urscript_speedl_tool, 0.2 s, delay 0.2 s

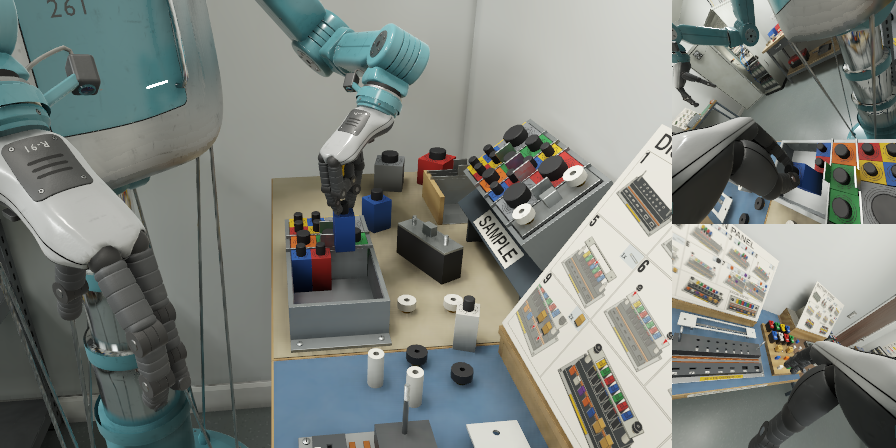R -147 240 302, 0 100 0, 77 0 -64, 96, tips 15 -12 123, 21 106 124, 4 106 125. L 7 362 761, 0 100 1, 63 0 77, 3, tips 15 -33 124, 17 -57 126, 7 -45 63. Base. Camera 512, 0 46 89, 100 1 0

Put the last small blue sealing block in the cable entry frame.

speedl(in_tool([0.000, 0.000, 0.000, 0.00, 0.00, 0.00]), a=5) # right
rq_move(0) # right
set_thumb([0.000, 0.000, 0.000]) # right
set_index([0.000, 0.000, 0.000]) # right
set_middle([0.000, 0.000, 0.000]) # right
speedl(in_tool([0.005, 0.003, 0.029, 0.03, 0.01, 0.00]), a=5) # left
rq_move(255) # left
set_thumb([0.000, 0.000, 0.000]) # left
set_index([0.000, 0.000, 0.000]) # left
set_middle([0.000, 0.000, 0.000]) # left
set_base([0.000, 0.000, 0.00])
